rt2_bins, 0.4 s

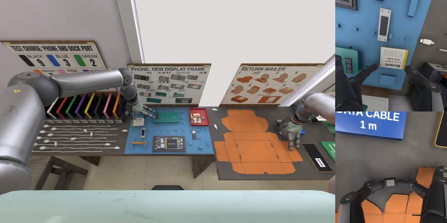R 484 -700 0, -2 -12 -99, -98 -18 4, 25, tips 0 -22 129, 23 99 133, 0 20 131, -23 103 129. L 573 184 50, -1 -1 -100, -10 99 -1, 61, tips 0 40 145, 23 -103 129, 0 -38 147, -23 -103 129. Base. Head 0 54. Camera 129 -2 724, 59 0 -81, 0 -100 0

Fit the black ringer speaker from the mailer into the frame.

0 128 128 128 128 128 128 224 128 132 128 128 128 128 128 124 128 128 128 128 128 128 128 128 128 128 132 128 128 128 128 128 128 128 128 128 128 128 128 128 128 128 128 128
